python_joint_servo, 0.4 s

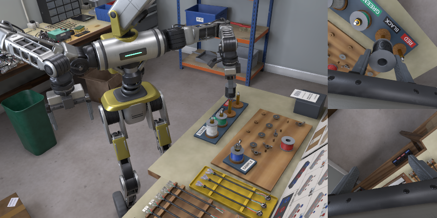R joints -13 127 21 117 -55 78 -145, 352 -305 291, 0 0 -100, 0 100 0, 110. L joints 110 108 -106 137 -97 95 -93, 250 399 164, 5 6 -100, -84 54 -1, 50. Torso joints 419. Base. Camera 1229 -304 868, -77 29 -56, 39 92 -7
right.servo_j([-0.230, 2.219, 0.372, 2.051, -0.968, 1.360, -2.528])
right.gripper.move(0.110)
left.servo_j([1.912, 1.891, -1.851, 2.399, -1.693, 1.664, -1.626])
left.gripper.move(0.050)
torso.move(0.419)
base.move(0.000, 0.000, 0.000)

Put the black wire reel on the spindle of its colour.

left.servo_j([1.900, 1.887, -1.864, 2.386, -1.707, 1.645, -1.633])
left.gripper.move(0.040)
